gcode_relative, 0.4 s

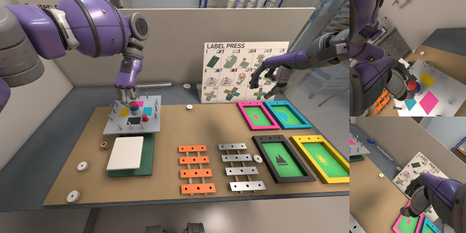R 479 -302 228, 0 0 -100, 97 25 -1, 39, tips 15 20 124, 24 74 125, 6 73 125, -10 40 66. L 517 144 172, 0 0 -100, 96 -29 0, 37, tips 15 -21 124, 23 -73 125, 6 -73 125, -10 -40 66. Base. Head -3 50. Camera 177 -3 464, 65 -3 -76, -4 -100 0

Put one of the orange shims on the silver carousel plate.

T2 G91 G1 X-4.6 Y-6.6 Z3.7 A0.0 B0.0 C7.0 S30.1
T2 M100 (thumb) 0.2 -7.2 -1.0
T2 M100 (index) 0.0 2.1 0.0
T2 M100 (middle) 0.0 2.9 -1.0
T2 M100 (ring) 0.0 0.0 -1.1
